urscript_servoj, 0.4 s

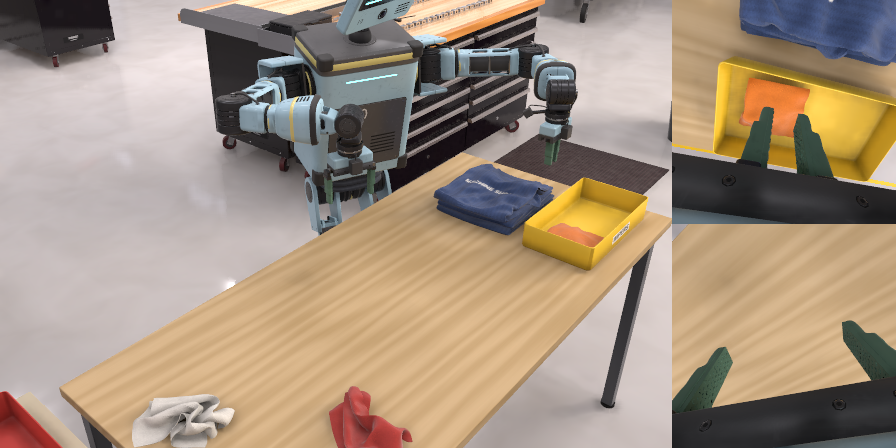R joints 112 47 -95 104 -81 91 -124, 451 -229 270, -1 0 -100, -3 100 0, 110. L joints 109 63 -95 92 93 -91 54, 477 413 248, 0 0 -100, -42 91 0, 22. Torso joints 504. Base. Camera 1933 -899 1138, -79 34 -51, 40 92 -2
servoj([1.9503, 0.8119, -1.6666, 1.8175, -1.4220, 1.5842, -2.1679]) # right
rq_move(0) # right
servoj([1.8946, 1.0982, -1.6662, 1.6061, 1.6287, -1.5911, 0.9399]) # left
rq_move(204) # left
set_torso([0.504])
set_base([0.000, 0.000, 0.0000])

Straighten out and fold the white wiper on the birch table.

servoj([1.9498, 0.8129, -1.6666, 1.8171, -1.4222, 1.5837, -2.1693]) # right
servoj([1.8948, 1.0972, -1.6663, 1.6069, 1.6283, -1.5912, 0.9418]) # left
set_base([0.002, -0.037, 0.0218])
